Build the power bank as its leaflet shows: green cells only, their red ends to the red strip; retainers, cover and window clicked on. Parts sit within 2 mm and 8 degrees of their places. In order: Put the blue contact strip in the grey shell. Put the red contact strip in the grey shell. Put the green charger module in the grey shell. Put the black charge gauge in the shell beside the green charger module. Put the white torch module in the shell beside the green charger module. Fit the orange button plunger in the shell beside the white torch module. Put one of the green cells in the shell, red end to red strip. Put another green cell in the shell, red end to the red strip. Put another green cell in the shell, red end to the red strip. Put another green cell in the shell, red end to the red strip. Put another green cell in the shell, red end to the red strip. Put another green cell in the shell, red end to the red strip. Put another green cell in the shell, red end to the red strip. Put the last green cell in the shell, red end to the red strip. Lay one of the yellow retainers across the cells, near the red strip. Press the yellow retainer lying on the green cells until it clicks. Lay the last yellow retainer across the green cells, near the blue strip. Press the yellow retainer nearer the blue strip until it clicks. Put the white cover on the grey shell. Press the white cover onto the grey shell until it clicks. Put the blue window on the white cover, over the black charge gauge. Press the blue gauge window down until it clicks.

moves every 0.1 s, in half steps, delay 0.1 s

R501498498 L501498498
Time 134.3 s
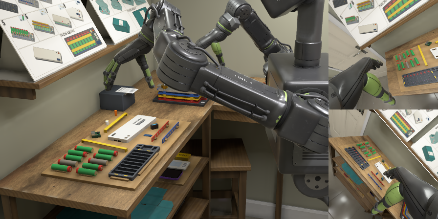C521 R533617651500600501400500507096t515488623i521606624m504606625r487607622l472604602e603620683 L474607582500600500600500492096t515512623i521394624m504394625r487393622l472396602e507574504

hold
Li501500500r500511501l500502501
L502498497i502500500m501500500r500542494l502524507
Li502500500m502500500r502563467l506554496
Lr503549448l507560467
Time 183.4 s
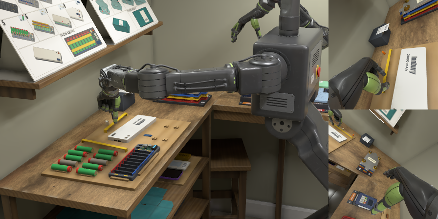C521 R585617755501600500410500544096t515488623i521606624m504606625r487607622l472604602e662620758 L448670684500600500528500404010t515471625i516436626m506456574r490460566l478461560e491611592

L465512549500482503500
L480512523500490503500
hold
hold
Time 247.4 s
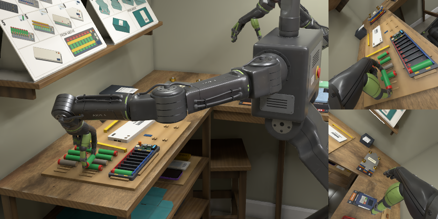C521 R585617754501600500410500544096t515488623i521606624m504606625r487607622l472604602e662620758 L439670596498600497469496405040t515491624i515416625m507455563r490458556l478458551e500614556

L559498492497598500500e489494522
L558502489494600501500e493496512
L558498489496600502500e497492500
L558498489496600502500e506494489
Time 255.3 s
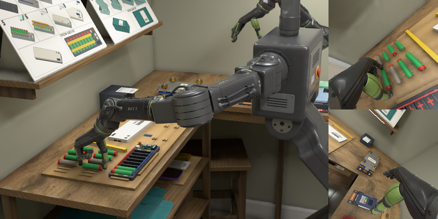C521 R586617754501600500410500544096t515488623i521606624m504606625r487607622l472604602e662620758 L439676599499600500593501463045t515494624i515412626m507457574r490460566l479461560e514610537

L500498500t500495500i500504500
Lt500501500i500499500
Lt500496500i500504500r500500499
Lt500491500i500509500m500500497r500500497l500500498
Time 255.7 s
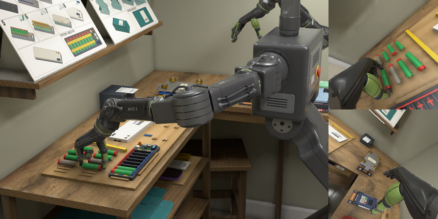C521 R586617754501600500410500544096t515488623i521606624m504606625r487607622l472604602e662620758 L439676599499600500593501463042t515492624i515414626m507457574r490460566l479461560e514610537

Lt501486499i501513499l501500497
L503494500500504500500m500500497r500500497
L506478499500518500500t501486499i501514499m500500497r500500497l501499497
L511466498500534500500m500500497r500500497
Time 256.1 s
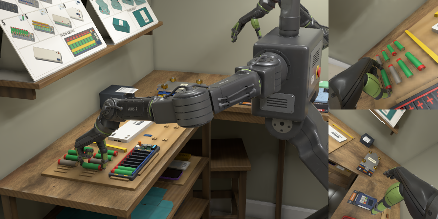C521 R586617754501600500410500544096t515488623i521606624m504606625r487607622l472604602e662620758 L439675599500600500592500461039t515490624i515415625m507456571r490460563l479461557e515610537

L517470498500552497500t500487499m500500497r500500497l500500498
L521480498500566497500m500500497r500500497l500500498
L521488498498574499500
L524496498498578499500m500500497r500499498l500499498
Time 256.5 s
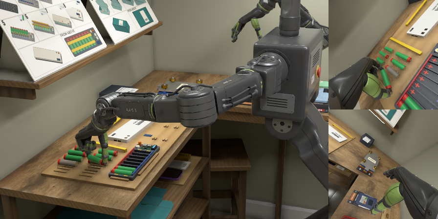C521 R586617754501600500410500544096t515488623i521606624m504606625r487607622l472604602e662620758 L443670599500600499569499428039t515490624i515415625m507456566r490460559l479460554e517609535

L526498499498582499500
L528498499498590499500
L530498497498596499500m500499498r499499499l500499499e467498533
L531498499498600499500
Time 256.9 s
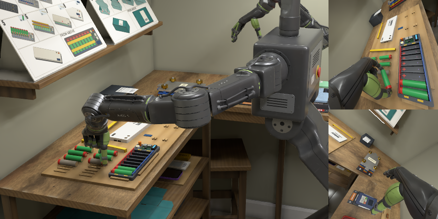C521 R586617754501600500410500544096t515488623i521606624m504606625r487607622l472604602e662620758 L449670598500600497513497401039t515490624i515415625m507456564r490459557l479459552e514611538

L531496499497600500500
L532498497497600500500r500499499
L534498495497598500500
L534500495496598502500e470496543
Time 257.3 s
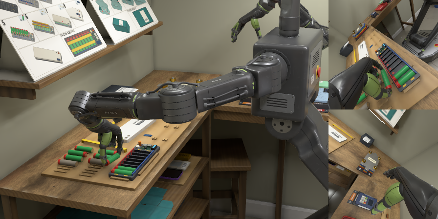C521 R586617754501600500410500544096t515488623i521606624m504606625r487607622l472604602e662620758 L455670598497600497443496418040t515490624i515415625m507455562r490458556l478459551e506611547

L532500494498600503500e478490536
L531498496498600503500
L531498496498598503500
L531498496498594503500
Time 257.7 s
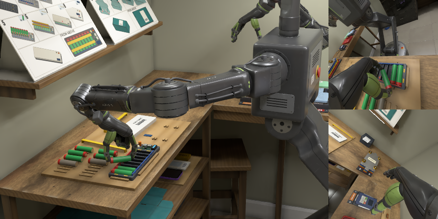C521 R586617754501600500410500544096t515488623i521606624m504606625r487607622l472604602e662620758 L462670597493600499403493477040t515490624i515415625m507455562r490458556l478459551e501610555

L528498496500584503500
L521498496500562500500e501492498
L512498497500538500500e500490500
L506500499500518500500
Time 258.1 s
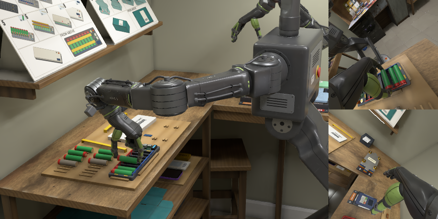C521 R586617754501600500410500544096t515488623i521606624m504606625r487607622l472604602e662620758 L467670597492600503406491532040t515490624i515415625m507455562r490458556l478459551e500609556

L501500498
hold
hold
L500502500
L500508500
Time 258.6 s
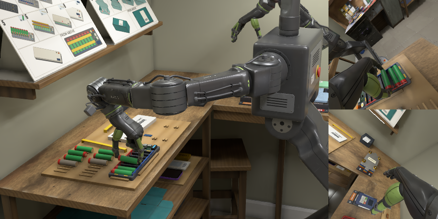C521 R586617754501600500410500544096t515488623i521606624m504606625r487607622l472604602e662620758 L468670597492600503407491536040t515490624i515415625m507455562r490458556l478459551e500609556

L500510500
L500508500500500503500
L504504498
L507502498500500500500
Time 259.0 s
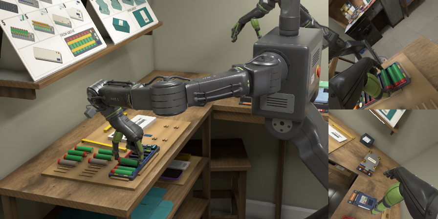C521 R586617754501600500410500544096t515488623i521606624m504606625r487607622l472604602e662620758 L467672597491600503407490536040t515490624i515415625m507455562r490458556l478459551e500609556

L501504498497500490500
L496506502495500484500
L496506502495500486500
L497504500
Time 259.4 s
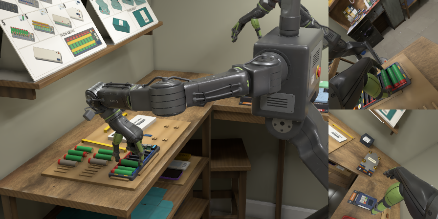C521 R586617754501600500410500544096t515488623i521606624m504606625r487607622l472604602e662620758 L468673597497600502407496536040t515490624i515415625m507455562r490458556l478459551e499610559

L500502500
L501500498
hold
hold
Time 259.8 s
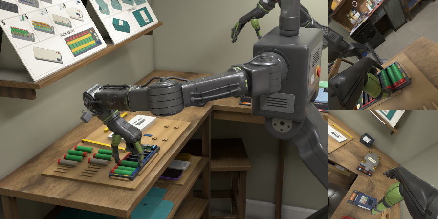C521 R586617754501600500410500544096t515488623i521606624m504606625r487607622l472604602e662620758 L468674597499600501407499536040t515490624i515415625m507455562r490458556l478459551e498611560

Li501513499r500499499
Lt500494500i500506500
Lt500501500i500499500r500501500
Lt500502500i500498500r500501500
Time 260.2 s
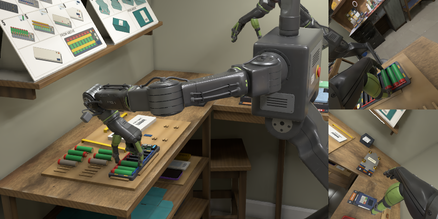C521 R586617754501600500410500544096t515488623i521606624m504606625r487607622l472604602e662620758 L468674597499600501407499536040t515490624i515415625m507455562r490457556l478459551e498611560

Lt500504500i500496500
hold
hold
Lm500500501r500500501l500500501
